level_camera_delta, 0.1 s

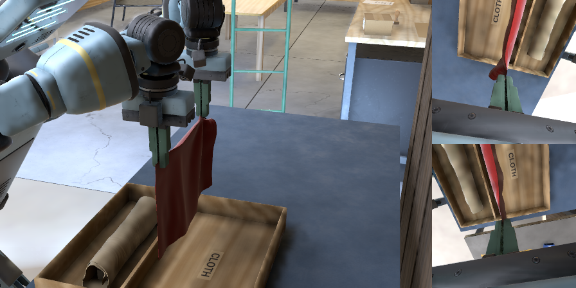R -90 410 866, 1 100 1, 96 0 -28, 2. L -24 408 1104, 1 100 0, -96 1 27, 1. Base. Camera 1497, 0 40 92, 100 -1 0

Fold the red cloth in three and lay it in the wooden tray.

R500500499500500500498 L501500500500500500501 B500486501
